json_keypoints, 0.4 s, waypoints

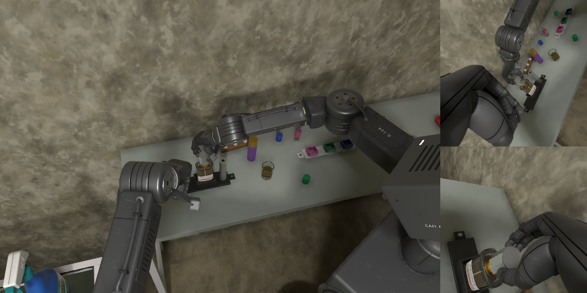R 640 -10 1036, 0 1 -100, 98 18 0, 26, tips 13 19 104, 20 57 105, 5 59 105, -9 36 47, -18 35 43. L 459 187 1255, 0 0 -100, -54 84 0, 0, tips 17 -37 67, 14 -40 105, 5 -37 63, -8 -34 56, -18 -33 50. Base. Camera 106 391 1902, 47 -42 -78, -66 -75 0
{"right": {"points": [640.2, -11.4, 1156.2, 617.1, -14.6, 1036.2, 662.7, -6.0, 1036.2], "thumb": [12.7, 19.0, 104.4], "index": [19.8, 57.4, 105.4], "middle": [5.2, 58.7, 105.1], "ring": [-8.7, 35.6, 47.0], "little": [-18.3, 34.9, 42.8]}, "left": {"points": [458.1, 186.8, 1374.9, 453.1, 195.0, 1254.9, 463.9, 178.1, 1254.9], "thumb": [17.4, -37.0, 67.4], "index": [14.4, -40.2, 104.6], "middle": [4.9, -36.5, 62.7], "ring": [-8.2, -33.9, 55.6], "little": [-18.4, -32.7, 49.9]}, "base": [0.0, 0.0, 0.000]}

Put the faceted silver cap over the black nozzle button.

{"right": {"points": [639.8, -11.3, 1146.5, 623.9, -13.1, 1026.6, 654.8, -7.3, 1026.5], "thumb": [14.6, 39.4, 98.8], "index": [18.3, 46.6, 102.4], "middle": [4.8, 48.5, 101.9], "ring": [-9.0, 35.1, 46.8], "little": [-17.9, 34.9, 42.7]}, "left": {"points": [458.2, 187.0, 1374.8, 453.2, 195.1, 1254.8, 464.0, 178.3, 1254.9], "thumb": [17.4, -37.1, 67.3], "index": [14.4, -40.5, 105.7], "middle": [5.2, -36.9, 63.5], "ring": [-8.2, -33.8, 56.0], "little": [-17.7, -32.8, 50.0]}}
